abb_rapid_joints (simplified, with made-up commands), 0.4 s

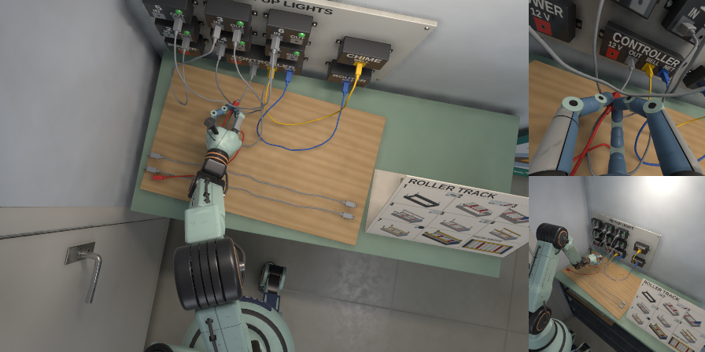R joints -21 32 120 34 -51 82, 599 130 972, 92 -9 -38, -15 -98 -11, 5, tips 0 -15 145, 2 1 140, -12 7 146. Torso joints 270. Base. Camera 347 27 2015, 8 -1 -100, 17 -98 2
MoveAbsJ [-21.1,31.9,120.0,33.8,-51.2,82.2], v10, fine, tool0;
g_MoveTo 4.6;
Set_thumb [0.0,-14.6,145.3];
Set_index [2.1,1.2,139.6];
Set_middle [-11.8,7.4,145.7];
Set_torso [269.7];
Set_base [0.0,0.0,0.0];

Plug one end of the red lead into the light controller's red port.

MoveAbsJ [-11.7,36.0,109.7,2.5,-43.6,100.9], v400, fine, tool0;
g_MoveTo 0.0;
Set_thumb [0.0,1.0,136.6];
Set_index [-5.8,-2.8,134.7];
Set_middle [8.1,-4.6,132.8];
